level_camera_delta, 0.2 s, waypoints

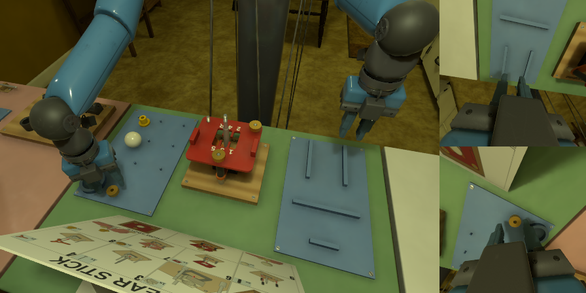R -301 511 311, 1 100 1, -93 1 -37, 43. L 267 411 365, 0 100 0, -96 0 29, 24. Base. Camera 558, -4 77 63, 100 6 0

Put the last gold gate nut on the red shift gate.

R496503500500497501500 L500500500500500500499 B500500500
